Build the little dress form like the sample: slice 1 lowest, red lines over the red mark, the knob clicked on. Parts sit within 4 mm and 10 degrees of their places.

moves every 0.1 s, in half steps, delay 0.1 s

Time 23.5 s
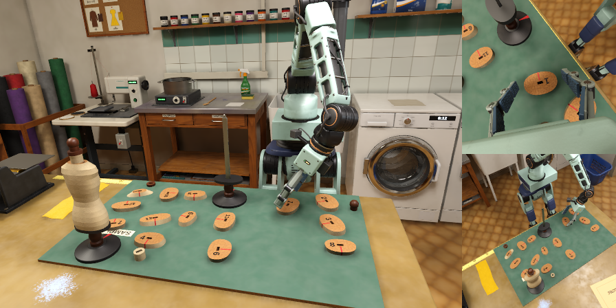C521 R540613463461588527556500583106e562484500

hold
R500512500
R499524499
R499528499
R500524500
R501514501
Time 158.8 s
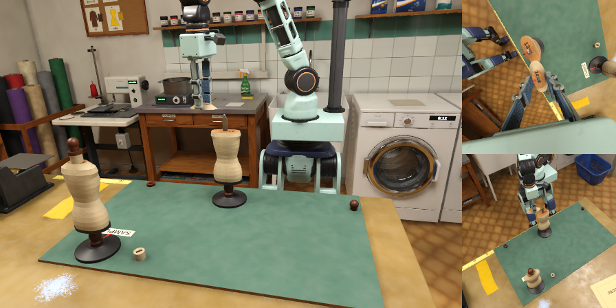C521 R485543484500600501463501407033e536462554

R569508475499474499500
R543512488500490500500
R519508494
hold
hold
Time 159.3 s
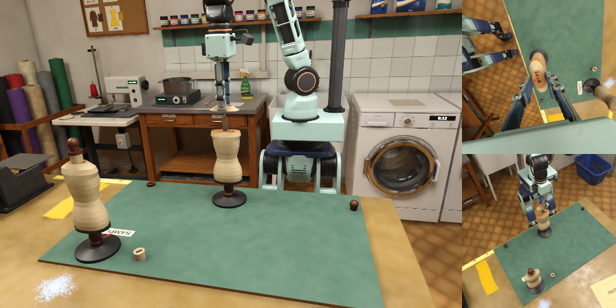C521 R496545480499600501475500403033e541460554

hold
R499512501e487504504
R497522503e486506502
R496526501
R499524499
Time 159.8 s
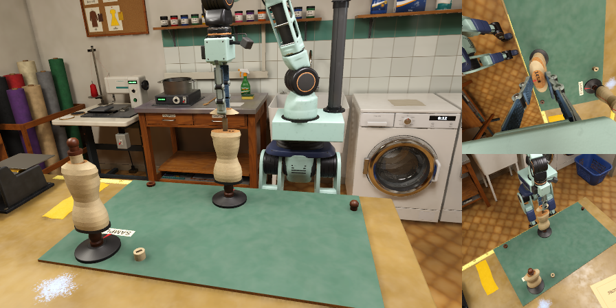C521 R496548480500600501475501403033e539461555

R501518499
R501508499
R503502500
R503502500
R500502500
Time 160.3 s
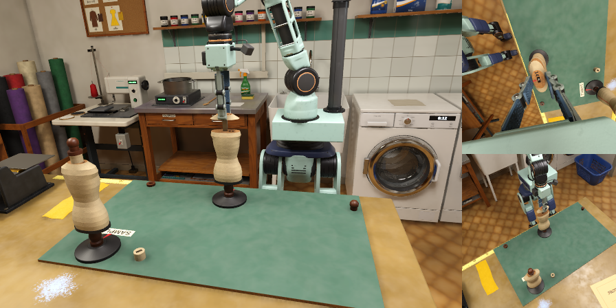C521 R496551480500600501475500403033e538461554

R499504501
hold
R500500500
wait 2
R500518500
R500538500
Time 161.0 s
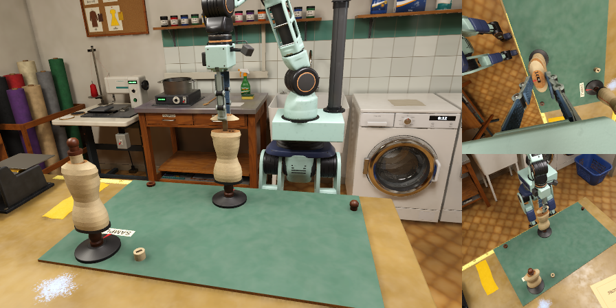C521 R496552480500600500475500403033e538462554

R500542500
R500534500
R500522500
R500510500500500500520
hold
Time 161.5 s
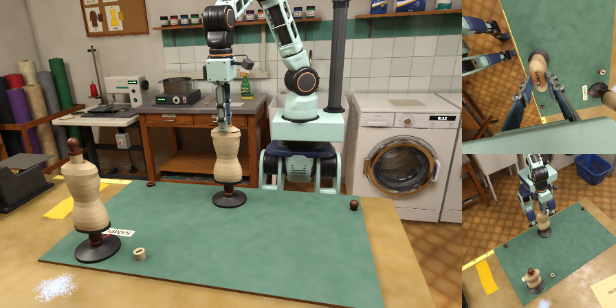C521 R496561480500600500475500403033e535463553

R500502500
hold
hold
hold
R487484504
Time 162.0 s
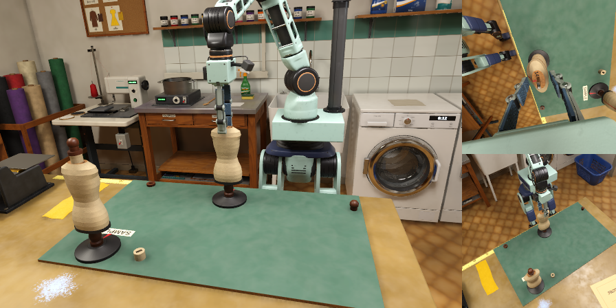C521 R496561480500600501475501403053e535463553

R468468507
R437456508500508497500
R413458503499520493500
R402490486496536490500
R399526472495550488500
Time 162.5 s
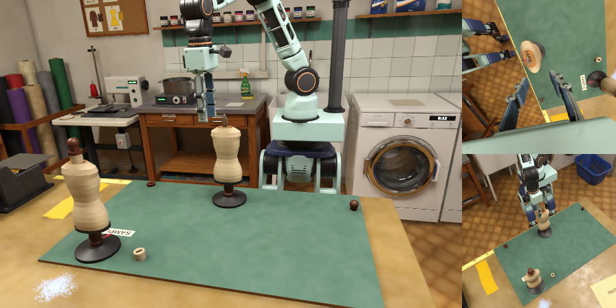C521 R481552481503600500465501406053e530465553

R410556457492558488500
R423572451489560488497
R439580447488560489500
R443584443486562491497
R449584438486562494500
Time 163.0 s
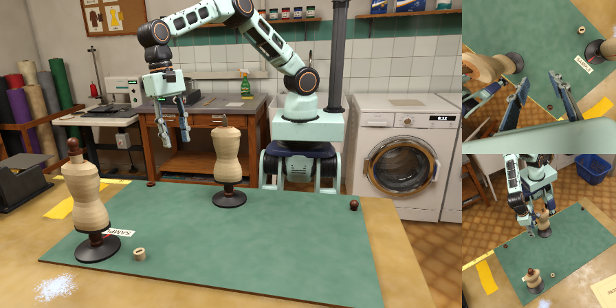C521 R460569469512598487421502439049e509482543

R457582434485562495500
R461582427482562498500
R466578420482562500495
R473570414482560500500
R479564408483560502500
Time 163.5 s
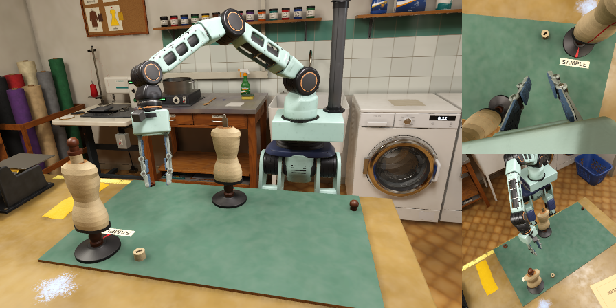C521 R449591449504595468400501492043e501495535

R482560400481562503500
R487554393481560506500
R488548395487548506500
R488542397491534505500
R488534424493518504500
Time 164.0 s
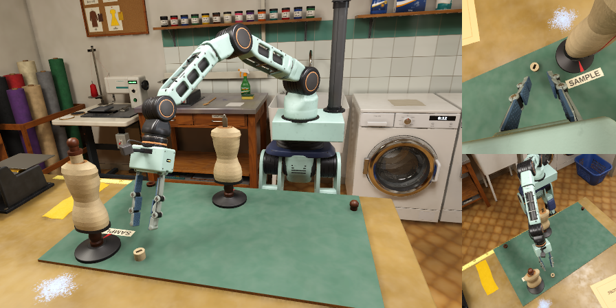C521 R444607422483590460409501541043e505506516

R491522457
R494508481
hold
hold
R500500500
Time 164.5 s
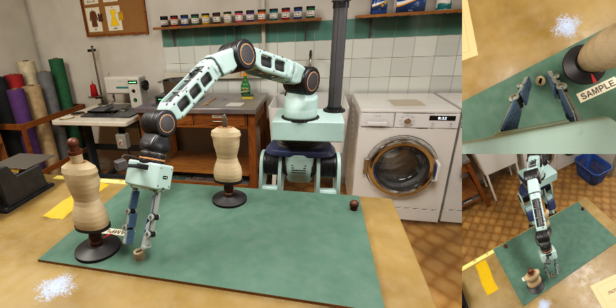C521 R442611414479589458411501546043e507516507

R500504500
R500516500
R500528500
R500532500
R499528499
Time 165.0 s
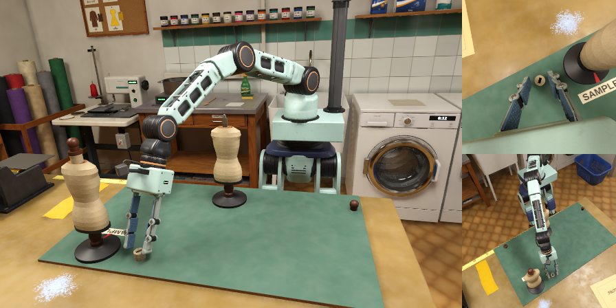C521 R442615414480589458411501546043e507518507

R500516500
hold
R500498500
R500500500500500500475
hold
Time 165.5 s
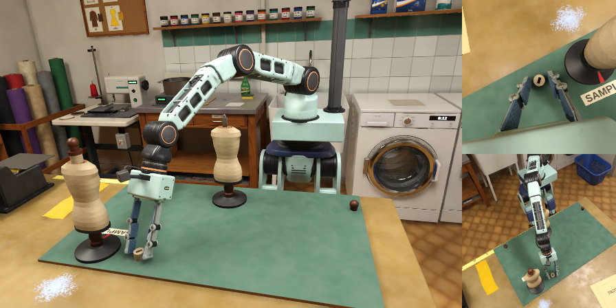C521 R442618414479588458411501546043e506520506

R500500500
hold
hold
hold
hold
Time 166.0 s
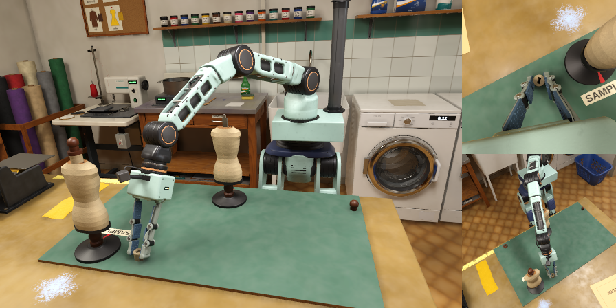C521 R442618414479589458411501546025e506520506

R500500500500500500490
hold
hold
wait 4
Re515496487
hold
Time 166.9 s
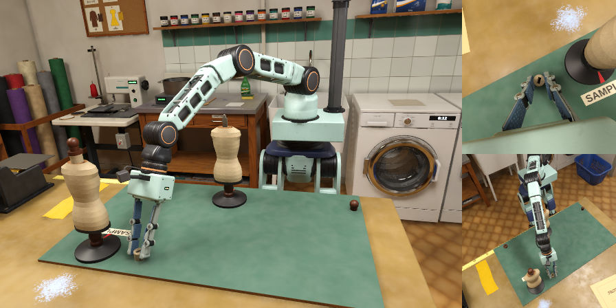C521 R442618414480589458411501546025e506520506

R500494497e516496485
R500476500e515486489
R504452504
R520428525500502500500
R534412547500508500500
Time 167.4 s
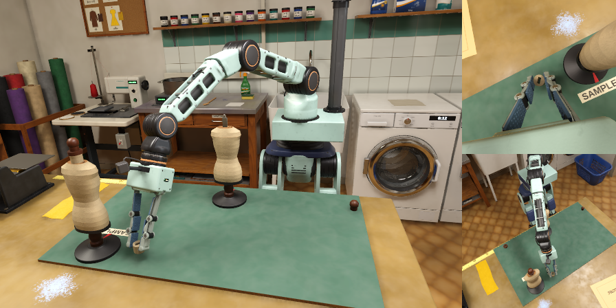C521 R443611415479588458411501546025e511516504

R548408562501518499500
R556414571501528499500
R560420575501534499500
R560424578503536500500
R560422581504538499500
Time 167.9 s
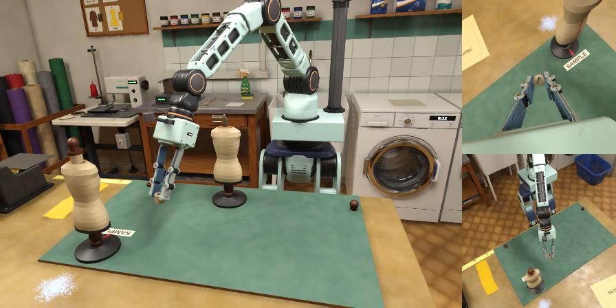C521 R457587433470588463424501565025e528484514

R560424581503538497500
R558422582501538499500
R558422582501538499500
R558422582501540499500
R555422582504538499500
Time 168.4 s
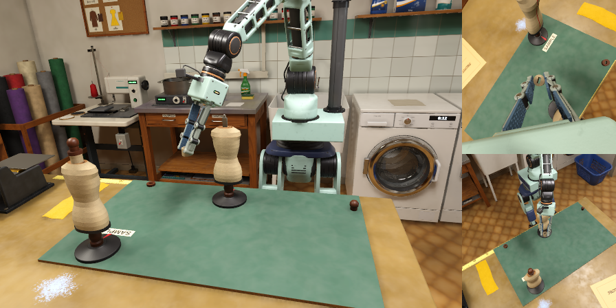C521 R473565456459588476450501587025e554465527

R555420582504534499500
R560426578503526500500
R568438573503516500500
R571454560503508500500
R558476537
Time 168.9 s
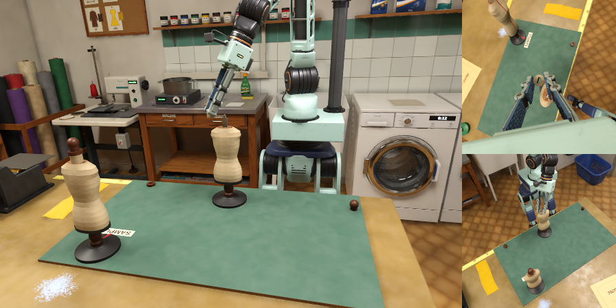C521 R490546477455588486471500596025e565456554

R540492518
R517498504
R504498499501500499500
hold
R500500500
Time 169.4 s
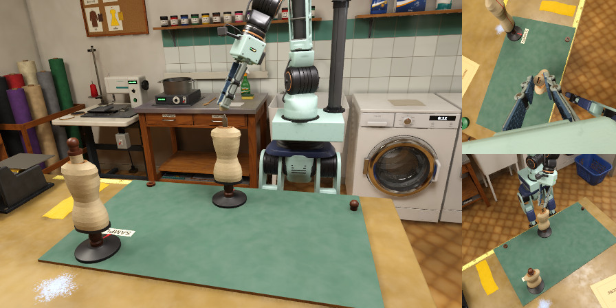C521 R497544480455588488472499596025e564455565

R500502500
R499512499
R497522500
R499526501
R500522500
R501514499
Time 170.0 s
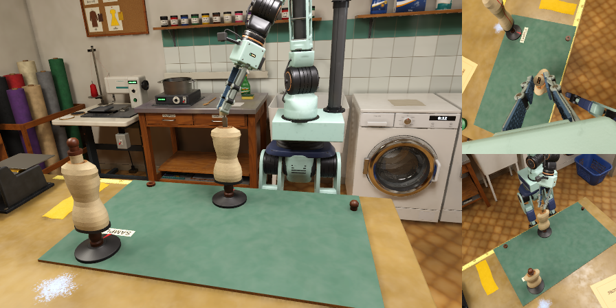C521 R497548481455588488472499596025e565455563

R501508499
R503504500
hold
R500502500
hold
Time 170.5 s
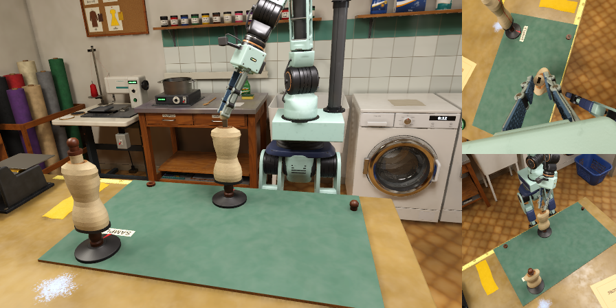C521 R497550480455588488472499596025e565455562

R500502500
hold
hold
R500502500
R500512500
R500524500
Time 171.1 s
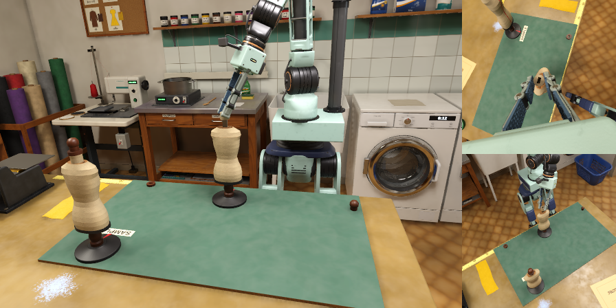C521 R497551480455588488472499596025e565455562

R500528500
R500524500
R500516500
R500508500500500500524
hold
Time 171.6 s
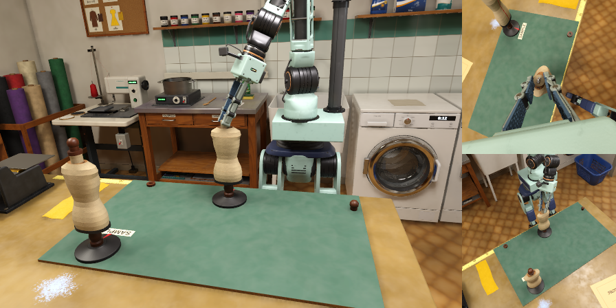C521 R497557480455588488472499596025e565456559

hold
hold
hold
hold
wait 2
R515488505
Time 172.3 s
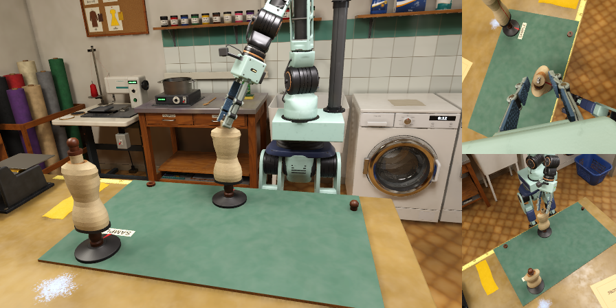C521 R497557480455588488472499596049e565456559

R532476512
R548464527500502500500
R554460542
R531478561501506499500
R493508576501512499500
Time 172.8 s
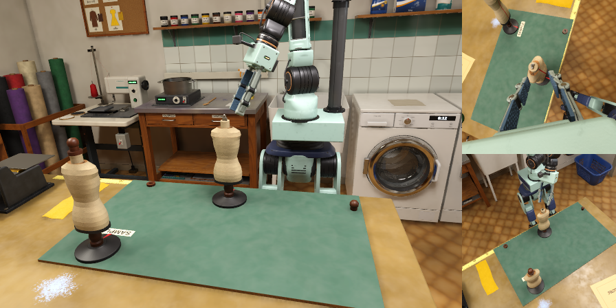C521 R508549488454588487473500596049e564456573

R458536579501520499500
R437552573501526499500
R423562567501528499500
R418564558500530500500
R412566552501530501500
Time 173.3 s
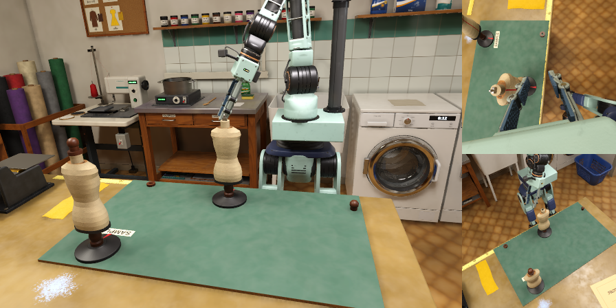C521 R493561507454589498494499600049e564456577

R408568545501530501500
R406568536500530503500
R405564529500528503500
R401566522500528503500
R399566510500528503500
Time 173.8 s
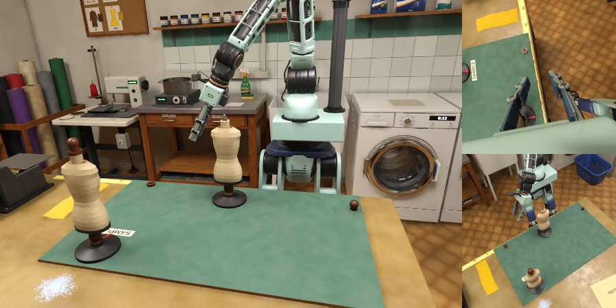C521 R466582519455589513525499597049e556461537

R398566500499528501500
R400564491499526501500
R400566482499518501500
R402568475499512501500
R415568474
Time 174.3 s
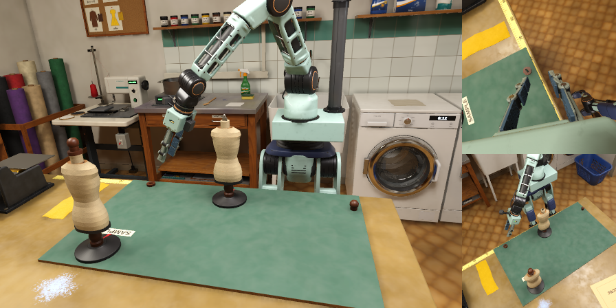C521 R441598517459589522545499589049e536476518

R428568476
R451552485
R472536493
R492516497
R499504499
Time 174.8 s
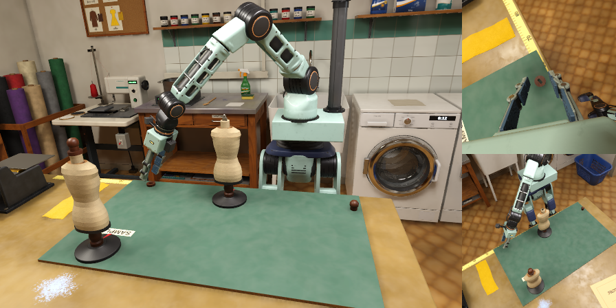C521 R427612514459589522546499589049e521492512

R499500499
hold
R500502500
R500512500
R500524500
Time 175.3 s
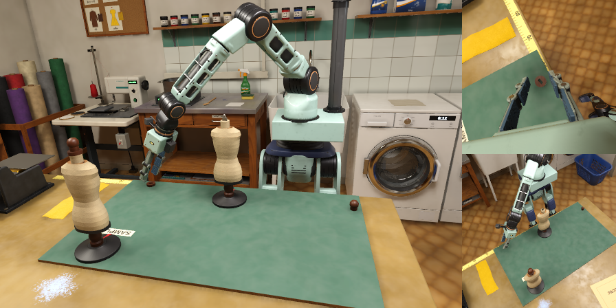C521 R427613514459589521546500589049e520492512

R499530499
R500524497
R501514499
hold
hold
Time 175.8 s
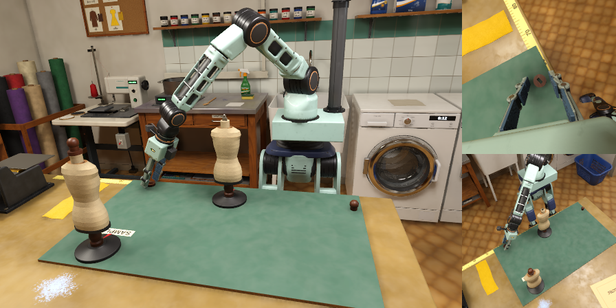C521 R427619513459589521546500589049e519496510

R500500500500500500474
hold
hold
hold
hold
